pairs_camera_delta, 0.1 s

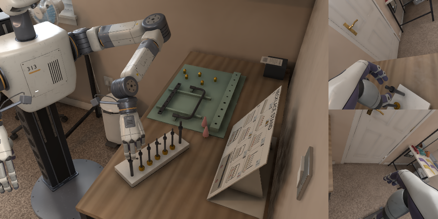R -432 174 838, 0 78 62, 39 57 -72, 96, tips 15 -12 123, 21 106 124, 4 106 125, -13 107 122, -28 104 102. L -119 146 1015, 3 80 60, -22 -58 79, 28, tips 15 -25 124, 24 -68 125, 6 -68 126, -10 -41 65, -21 -39 59. Base. Camera 897, -1 -78 -62

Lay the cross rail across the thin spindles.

R: position x=+0 y=+0 z=+0 | L: position x=+9 y=-46 z=+4 rotation rx=+0.0 ry=-3.0 rz=-1.8 grip=+1 thumb thumb_x=+0 thumb_y=+1 thumb_z=+0 index index_x=+0 index_y=-1 index_z=+0 middle middle_x=+0 middle_y=-1 middle_z=+0 ring ring_x=+0 ring_y=+1 ring_z=+0 little little_x=+0 little_y=+0 little_z=+1 | base forward=+0 left=+0 turn_left=+0.0
